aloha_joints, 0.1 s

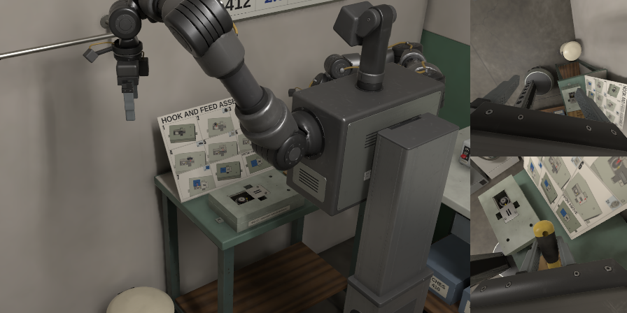R joints 79 48 -92 110 -52 -4 79, 521 -184 172, 19 50 -85, 93 -36 -1, 33. L joints 3 147 3 107 -73 55 -5, 345 494 548, 0 0 -100, 86 -51 0, 110. Torso joints 819. Base. Camera -824 1043 1169, 69 -51 -52, -58 -81 2
[0.049, 2.564, 0.044, 1.863, -1.270, 0.965, -0.084, 1.00, 1.386, 0.837, -1.597, 1.927, -0.900, -0.075, 1.382, 0.30, 0.819, 0.000, 0.000, 0.000]

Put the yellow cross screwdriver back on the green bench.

[0.048, 2.563, 0.044, 1.863, -1.270, 0.966, -0.085, 1.00, 1.413, 0.744, -1.654, 1.703, -0.997, -0.017, 1.265, 0.00, 0.819, 0.000, 0.000, 0.000]
